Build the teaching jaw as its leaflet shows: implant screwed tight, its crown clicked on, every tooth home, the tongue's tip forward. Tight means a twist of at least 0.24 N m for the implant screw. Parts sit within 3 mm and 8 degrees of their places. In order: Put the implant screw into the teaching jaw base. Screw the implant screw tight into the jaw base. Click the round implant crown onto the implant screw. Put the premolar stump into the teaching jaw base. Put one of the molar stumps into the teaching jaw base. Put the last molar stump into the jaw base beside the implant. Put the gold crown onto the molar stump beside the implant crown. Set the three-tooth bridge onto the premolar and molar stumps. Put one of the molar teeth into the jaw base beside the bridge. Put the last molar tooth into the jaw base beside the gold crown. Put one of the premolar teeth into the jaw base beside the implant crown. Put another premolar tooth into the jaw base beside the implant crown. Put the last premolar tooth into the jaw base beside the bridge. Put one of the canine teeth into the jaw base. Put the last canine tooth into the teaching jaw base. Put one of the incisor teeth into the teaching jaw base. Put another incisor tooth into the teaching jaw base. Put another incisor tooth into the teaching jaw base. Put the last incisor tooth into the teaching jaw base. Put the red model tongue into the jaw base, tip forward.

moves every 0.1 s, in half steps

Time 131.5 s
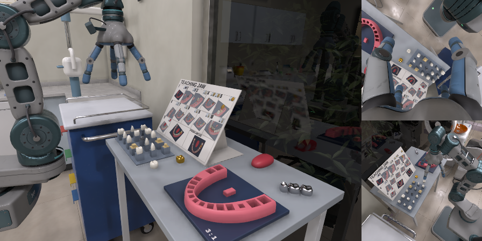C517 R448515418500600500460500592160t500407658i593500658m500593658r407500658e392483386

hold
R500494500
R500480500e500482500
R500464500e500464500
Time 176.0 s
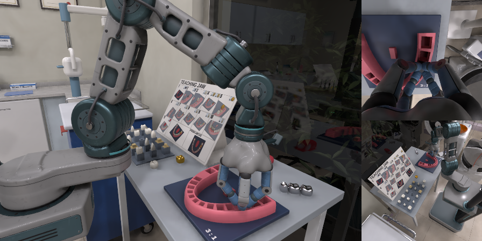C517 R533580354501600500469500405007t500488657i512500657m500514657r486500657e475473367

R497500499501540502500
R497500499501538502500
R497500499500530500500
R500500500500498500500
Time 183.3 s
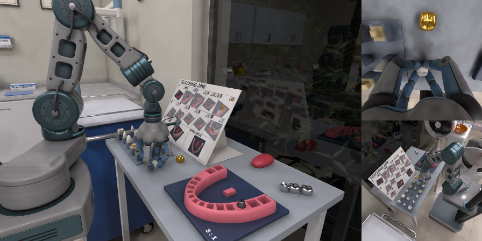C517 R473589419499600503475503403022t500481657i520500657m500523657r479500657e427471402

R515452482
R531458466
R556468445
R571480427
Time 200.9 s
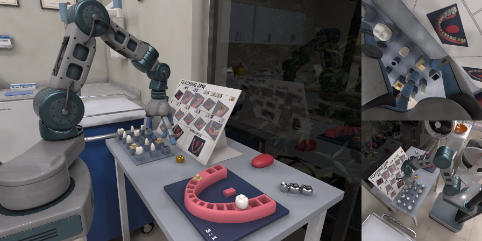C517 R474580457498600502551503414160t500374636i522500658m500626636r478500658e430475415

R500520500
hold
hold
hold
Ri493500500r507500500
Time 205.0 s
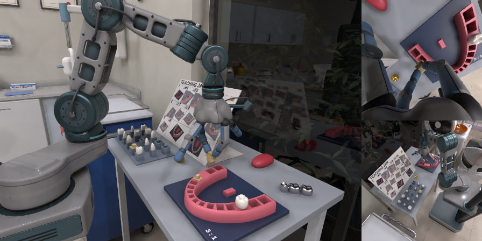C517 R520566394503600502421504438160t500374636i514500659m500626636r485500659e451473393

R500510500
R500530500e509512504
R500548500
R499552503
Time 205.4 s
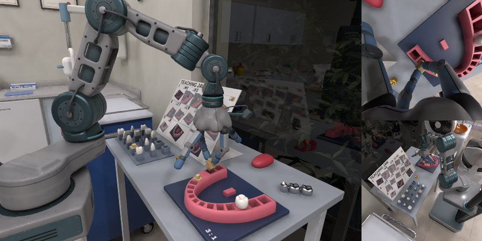C517 R520573394503600502421504438160t500374636i514500659m500626636r485500659e453474394

R500546500
R500536500
R499522498
hold
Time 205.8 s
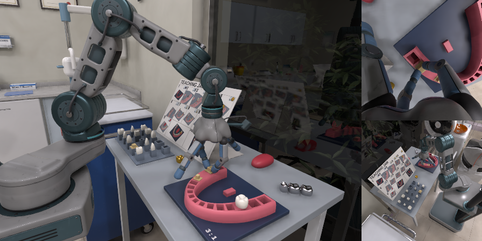C517 R520579394503600502421504438160t500374636i514500659m500626636r485500659e457476394

hold
hold
R500502500i508500500r495500500
Ri507500500r493500500
Ri507500500r493500500
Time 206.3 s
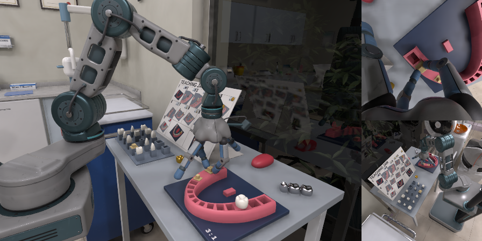C517 R520580394503600502421504438160t500374636i519500659m500626636r482500658e457476394

Ri508500500r492500500
Ri504500500r492500501
Ri501500500r498500500
Ri498500499r502500499
hold
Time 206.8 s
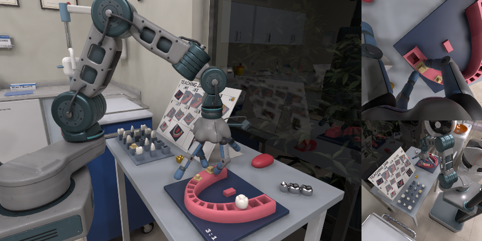C517 R520580394503600502421504438160t500374636i523500658m500626636r477500658e457476394

Ri499500499
hold
hold
R500488500
R499476498
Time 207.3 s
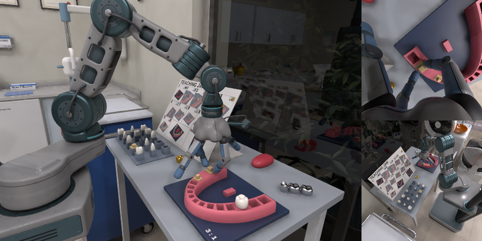C517 R520578394503600502421504438160t500374636i522500658m500626636r478500658e456476394

R486466492500492500500
R468466488500484500500
R444474500500472500500
R427486517501464502500
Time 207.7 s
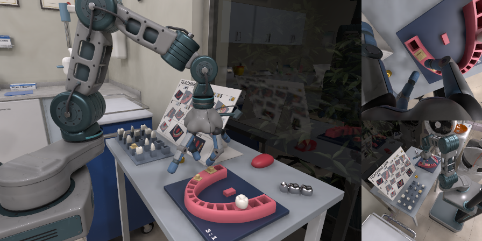C517 R511572393503600503431504427160t500374636i522500658m500626636r478500658e448473394

R417496536501456502500
R414500547500454500500
R414502555500452500500
R417502560500452500500
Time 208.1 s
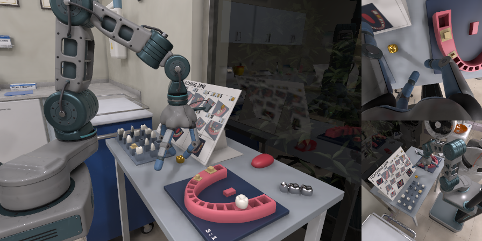C517 R493572404503600504460505409160t500374636i522500658m500626636r478500658e432470397

R420502562501454502500
R424500565501454502500
R425500566501452502500
R423500567501452502500
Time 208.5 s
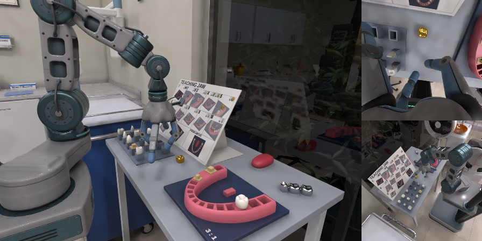C517 R477572418501600505494505400160t500374636i522500658m500626636r478500658e419469398

R424502569501454502500
R426502568500454500500
R427500570500452500500
R429500569501452502500
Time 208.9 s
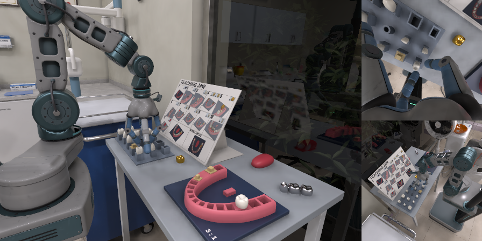C517 R461572432499600505528505404160t500374636i522500658m500626636r478500658e410469398

R437502562503458501500
R448506553503466501500
R462516538501476502500
R476526526501484502500
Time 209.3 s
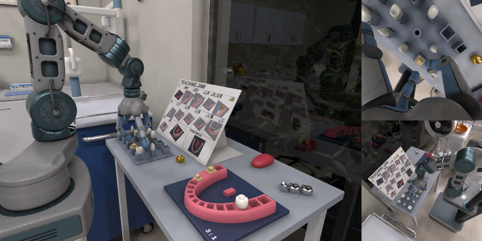C517 R451575442497600505549505413160t500374636i522500658m500626636r478500658e408469399

R489532513501492502500
R496532505e511504519
R500528500
R499520498
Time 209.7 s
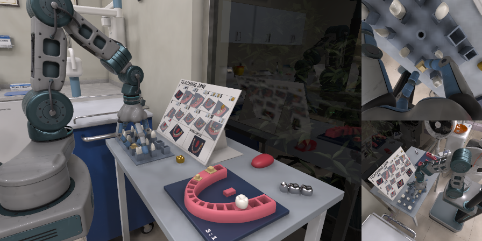C517 R450581444497600505551506414160t500374636i522500658m500626636r478500658e411470403

hold
R502502499
hold
hold
Ri493500500r508500500
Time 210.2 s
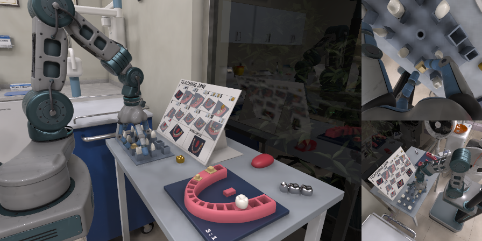C517 R450582443497600505551506414160t500374636i522500658m500626636r478500658e412470404

hold
Ri492500500r508500499
Ri490500498r511500497
Ri490500497r511500496
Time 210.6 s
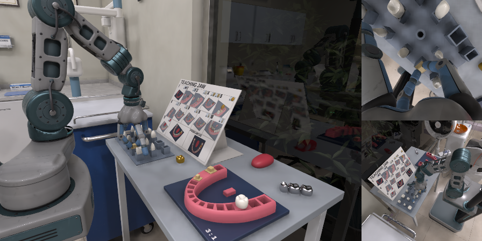C517 R450582443497600505551506414160t500374636i516500658m500626636r485500658e412470404

Ri488500496r512500496
Ri488500495r512500495
hold
Rr512500494
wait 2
R500486500
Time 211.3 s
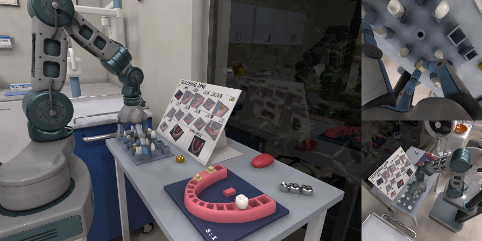C517 R450581443497600505551506414160t500374636i515500659m500626636r486500659e411470404

R500468500
R500450500
R503440498500498500500
R517444486500492500500
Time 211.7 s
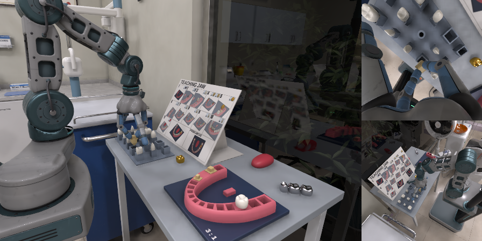C517 R451571443497600505552506415160t500374636i515500659m500626636r486500659e407469399

R533456469500486500500
R555474447498478501500
R572486433498470501500
R586496420500464500500
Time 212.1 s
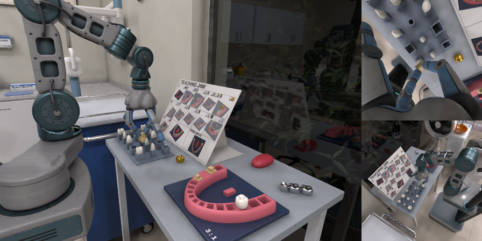C517 R463566431496600505567506426160t500374636i515500659m500626636r486500659e408469397

R591500413500460500500
R593502409498460501500
R594500411498460501500
R594500411499460498500
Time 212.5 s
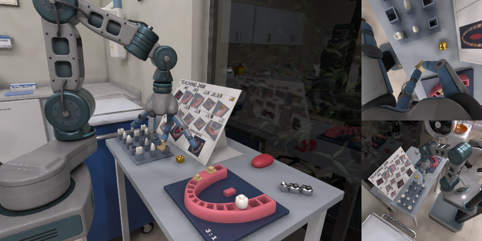C517 R483566413494600504585507448160t500374636i515500659m500626636r486500659e421469397

R591500410499460498500
R594500411499460498500
R594500411497458499500
R594502411497458499500e588510481
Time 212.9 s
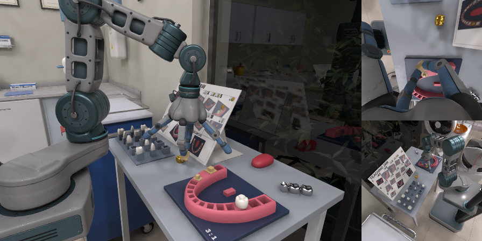C517 R502566393494600502597507476160t500374636i515500659m500626636r486500659e439469394

R592500412499460498500
R592500412499460498500
R594500411499460498500
R594502411499460498500
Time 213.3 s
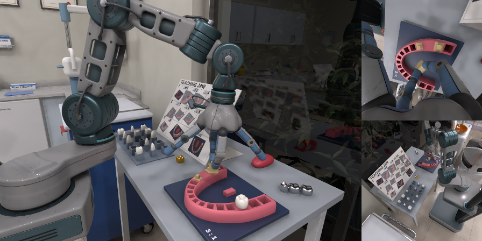C517 R522566375493600500600507505160t500374636i515500659m500626636r486500659e458472387

R592502415499460498500
R580500423499464498500
R569500435499470498500
R549500453499478498500
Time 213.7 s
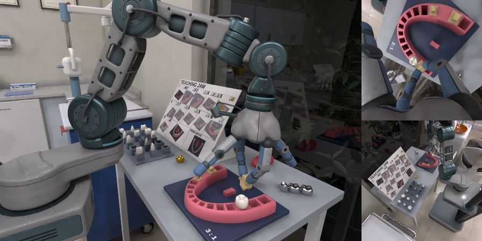C517 R538566359493600498595507530160t500374636i515500659m500626636r486500659e474477377

R531500470499486498500
R515500487
hold
R500500500
hold
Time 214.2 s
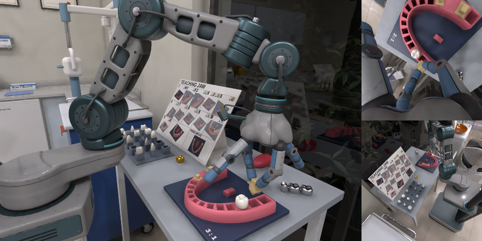C517 R541566356494600498594506534160t500374636i515500659m500626636r486500659e478478375

hold
R500520500
R500542500
R500554500
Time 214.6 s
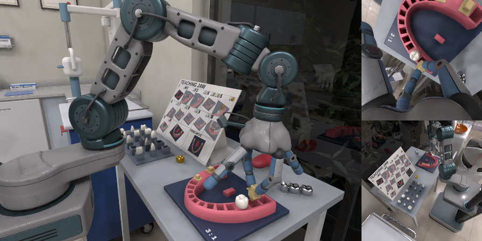C517 R541572356494600498594506534160t500374636i515500659m500626636r486500659e479479374

R500550500
R498540501
R500528500
R500516500
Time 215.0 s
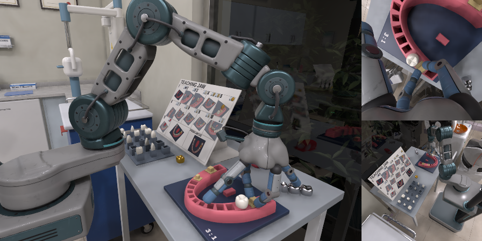C517 R541579356494600498594506534160t500374636i515500659m500626636r486500659e482481374

hold
hold
Rt500509508i507500500m500490509r493500500
Rt500524518m500485512
Rt500522516i507500500m500485512r493500500
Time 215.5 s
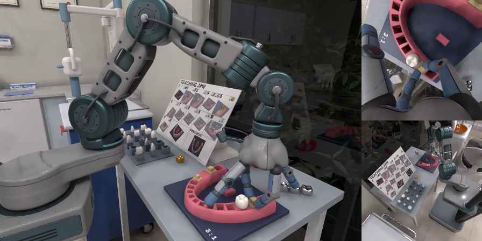C517 R541580356494600498594506534160t500383644i517500658m500619642r483500658e482481374

Rt500520512i507500500m500484511r493500500
Rt500514506i507500499m500484510r493500499
Rt500512504i508500499m500487507r491500500
Rt500511502i509500500m500491504r491500500
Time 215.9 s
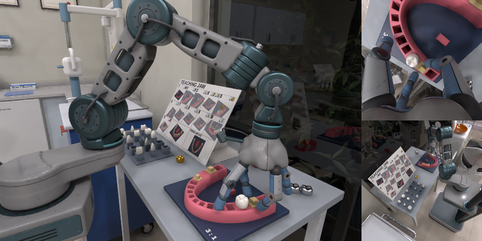C517 R541580356494600498594506534160t500406657i525500657m500601654r474500658e482481374

Rt500511502i508500501m500494502
Rt500512502m500494502
Rt500513501i503500500m500494502r498500499
Rt500512500m500494502
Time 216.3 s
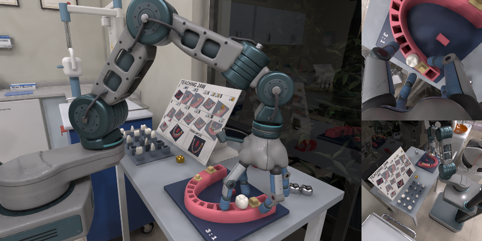C517 R541580356494600498594506534153t500421659i532500658m500593657r468500658e482481374

Rt500511498m500494501
Rt500508499m500495501
R500494500t500504499i499500500m500490500r501500500
R500482500t500511500m500489500
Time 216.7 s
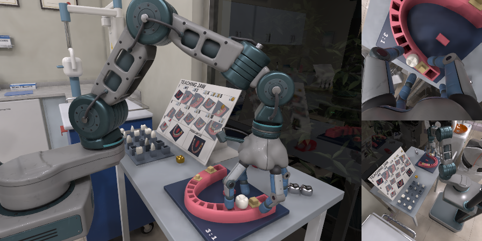C517 R541579356494600498594506534134t500433658i532500658m500586658r467500657e482481374

R493470508500506500500t500511500m500490499
R482464524502516499500t500511500m500490499
R465470548502528499500t500512500m500490500e458486531
R449484568503542501500t500512500m500489500
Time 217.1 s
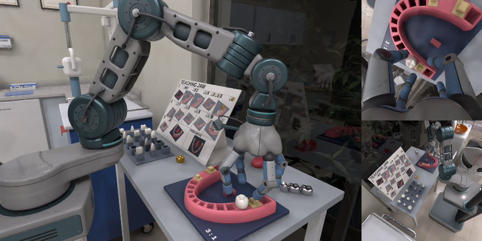C517 R537573361495600499597505523107t500446658i532500658m500573658r468500657e476478377

R439496586504554500500t500512500m500488500
R432502595503560498500t500513500m500489500
R428504599503562498500t500513500m500489500
R427504602503564498500t500506500m500488500
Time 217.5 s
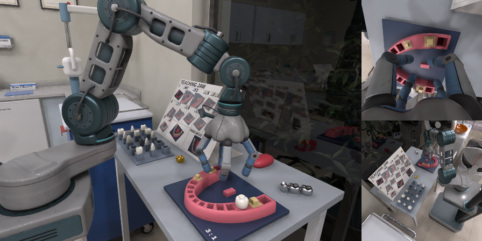C517 R523573381497600503598504481078t500463658i532500658m500560658r468500657e462474387

R427504602503564498500t500506500m500488500
R426504600503564498500m500488500
R427502602503564498500m500488500
R427502602502564499500m500487500
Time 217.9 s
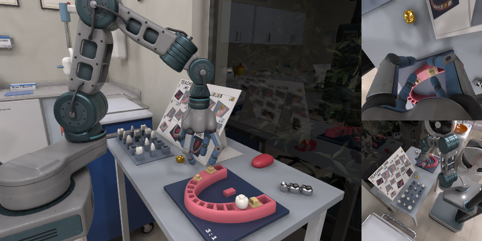C517 R508574403501600505579502439058t500468658i532500658m500546658r468500657e446471395

R432504595502560499500m500487500
R440504583501552497500t500502499i497500499m500498499r503500499
R454502564501542497500t500500499i500500499m500494500r501500500
R468502544502530499500i501500500r499500500
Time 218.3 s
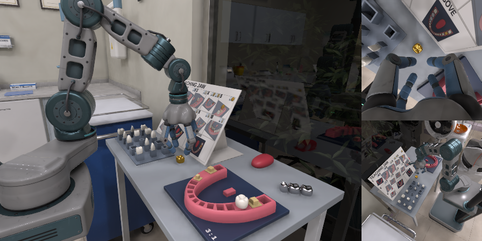C517 R496574420505600504550501414048t500470657i530500657m500537657r470500657e434470401

R483502526502516499500t500499500i501500500m500495500r499500500
R494500510
hold
hold
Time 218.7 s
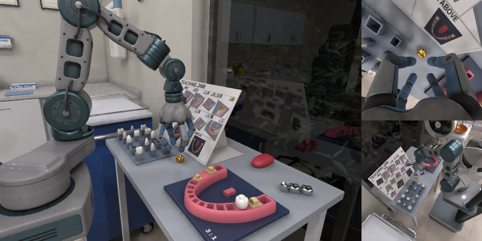C517 R493575424506600505544502410044t500469657i531500657m500532658r469500657e432470402

hold
R500500500
R501502502
R505512513
R511524524
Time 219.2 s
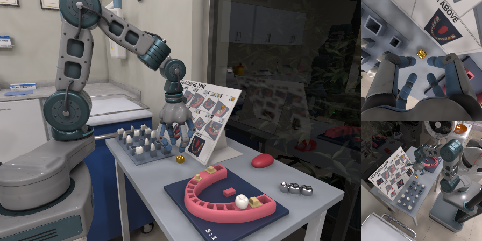C517 R494576424506600505544502410044t500469657i531500657m500532658r469500657e433471402

R512538528
R510546525
R506548515
R503544505
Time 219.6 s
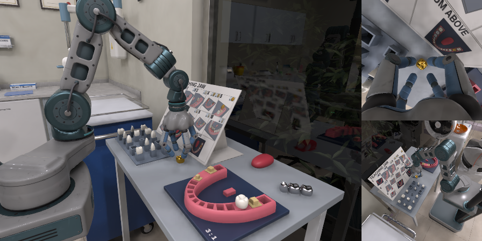C517 R496585429505600504544502410044t500469657i531500657m500532658r469500657e441473406

R502534499
R499524498
R500512500
R500504500
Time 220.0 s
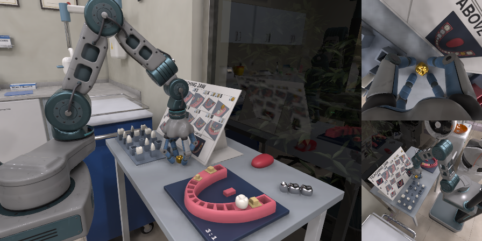C517 R496590429505600505544502410044t500469657i531500657m500532658r469500657e444475407

hold
hold
Ri494500501r499500500
Ri493500500r506500501
Ri492500500
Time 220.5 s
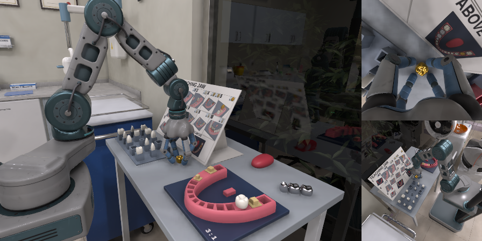C517 R496590429505600505544502410044t500469657i526500658m500532658r471500657e444475407

Ri491500498
Ri490500498
Ri490500498
Ri490500497
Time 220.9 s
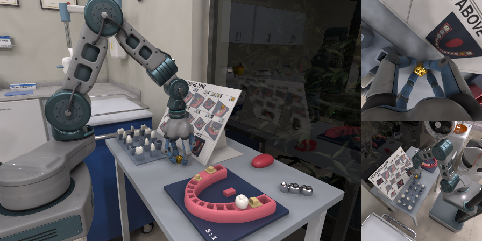C517 R496590429506600505544502410044t500469657i519500657m500532658r474500658e444475407

Ri489500496
hold
Ri491500497r503500500
Ri493500497r504500499
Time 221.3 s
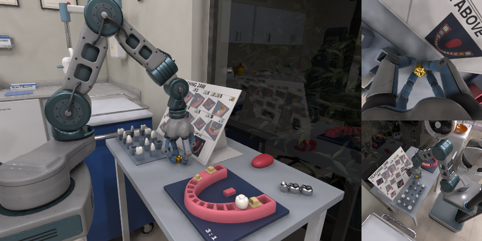C517 R496590429506600505544502410044t500469657i517500657m500532658r472500659e444475407

Ri493500497
hold
R499492498
R499474498
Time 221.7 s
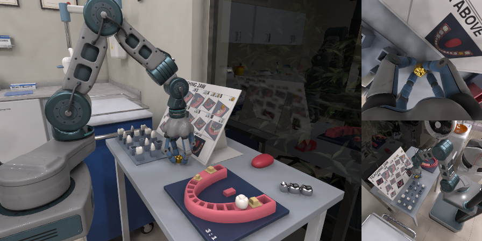C517 R496589429506600505544502410044t500469657i516500657m500532658r471500659e444475407

R506458490500494500500
R516450475500484500500r506500498
R531456450500470500500
R547466425500458500500e516498472
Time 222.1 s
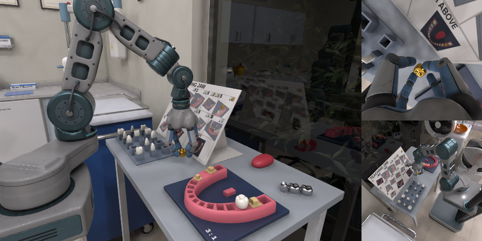C517 R501579422505600506558501418044t500469657i516500657m500532658r471500659e441472403

R559474406499446503500i494500497
R565478397498440501500
R569480391500438500500
R568478389500436500500
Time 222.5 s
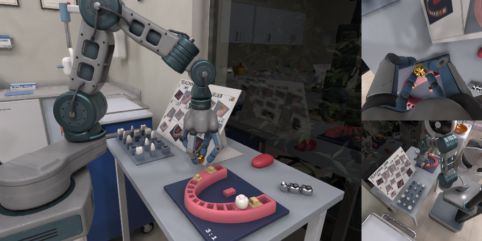C517 R514574400502600507587502450044t500469657i516500657m500532658r471500659e449472395

R567478392500436500500
R569478391500436500500
R569480391498436501500
R569480391498436501500
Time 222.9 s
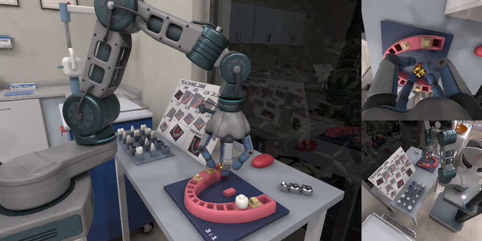C517 R528570377498600507600502495044t500469657i516500657m500532658r471500659e463474385

R562482399499440498500
R555484411499448498500
R543494431500460500500
R530512452500472500500
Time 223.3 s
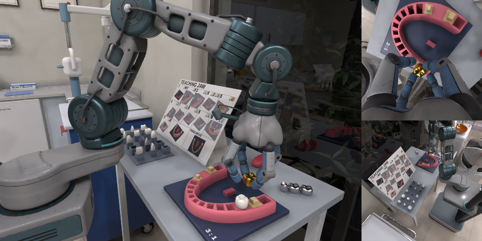C517 R539567360496600506596502529044t500469657i516500657m500532658r471500659e475477374

R517524474499484498500e524518489
R506526490
R500522500
R500512500500500500500
